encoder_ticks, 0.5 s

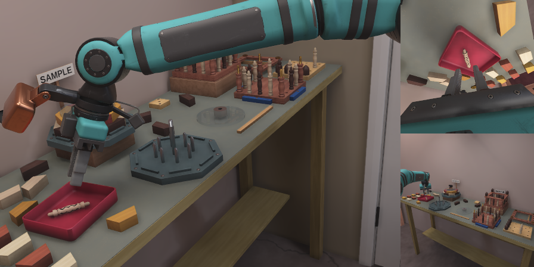R joints -50 21 77 11 59 -28, 607 707 939, 12 40 -91, -96 28 0, 28. Camera -127 950 1324, 73 -55 -41, -63 -77 -9
1480,2285,2929,2176,2720,1732,28

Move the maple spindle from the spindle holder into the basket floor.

1491,2270,2901,2176,2764,1729,28
